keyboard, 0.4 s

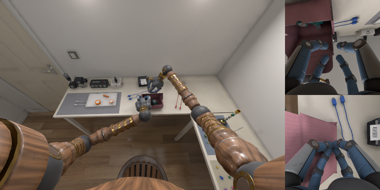R 78 797 658, -43 90 -2, 60 30 74, 5, tips 0 -13 178, 13 -1 179, 1 11 179, -13 0 179. L 2 765 526, -5 56 82, -76 51 -40, 40, tips 0 30 179, 30 0 178, 0 -29 179, -29 0 178. Base. Camera 944, 0 80 60, 100 0 0

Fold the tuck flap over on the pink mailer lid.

R> x1 thumb 0 1 0 index -2 0 0 ring 1 0 0 L> d6 r21 s13 k1 e9 j12
